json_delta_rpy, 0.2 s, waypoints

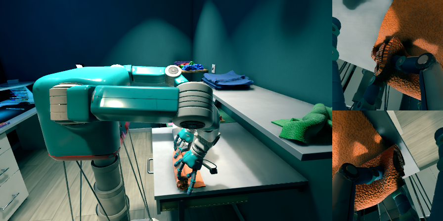R 355 -143 796, -48 0 -88, -85 -26 47, 8, tips 0 -15 120, 76 0 122, 0 7 125, -76 0 122. L 362 68 795, -48 1 -88, 84 -29 -46, 7, tips 0 14 120, 75 0 122, 0 -7 124, -75 0 122. Base. Camera 276 -725 1298, 4 94 -33, 100 -5 -3

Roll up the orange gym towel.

{"right": {"position": {"x": 10.8, "y": -1.3, "z": -4.2}, "rotation": {"roll": 0.2, "pitch": 6.2, "yaw": 0.0}, "grip": 0.00, "thumb": {"thumb_x": 0.0, "thumb_y": 23.5, "thumb_z": -15.7}, "index": {"index_x": -0.3, "index_y": 0.0, "index_z": 0.2}, "middle": {"middle_x": 0.0, "middle_y": -39.4, "middle_z": -40.8}, "ring": {"ring_x": -0.2, "ring_y": 0.0, "ring_z": -0.1}}, "left": {"position": {"x": 11.8, "y": 0.6, "z": -4.4}, "rotation": {"roll": 0.0, "pitch": 6.3, "yaw": 0.0}, "grip": 0.00, "thumb": {"thumb_x": 0.0, "thumb_y": -23.4, "thumb_z": -16.1}, "index": {"index_x": 0.4, "index_y": 0.0, "index_z": -0.1}, "middle": {"middle_x": 0.0, "middle_y": 36.8, "middle_z": -37.3}, "ring": {"ring_x": 0.3, "ring_y": 0.0, "ring_z": 0.1}}}
